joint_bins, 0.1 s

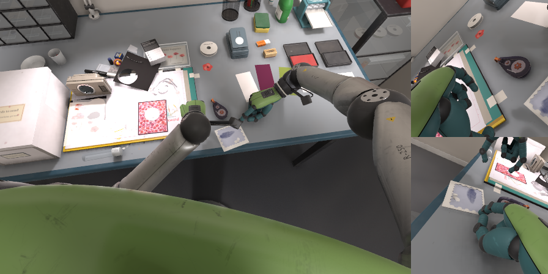R joints 67 7 -127 28 -16 77 73, 508 -80 -14, -34 6 -94, -32 93 17, 0, tips 32 78 94, 29 110 121, 6 40 64, -10 38 59, -22 37 55. L joints -2 9 -33 118 -25 -86 48, 422 111 54, 4 4 -100, -95 -30 -5, 41, tips 15 -8 117, 15 -85 118, 7 -44 74, -10 -40 66, -22 -39 59. Camera 107 14 681, 39 9 -92, 23 -97 0

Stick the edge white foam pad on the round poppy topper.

128 128 128 129 128 128 128 0 128 128 128 128 128 128 128 128 128 128 128 128 128 128 128 132 120 120 119 115 119 143 110 128 128 128 128 128 128 128 128 128 128 128 128 128 128 128
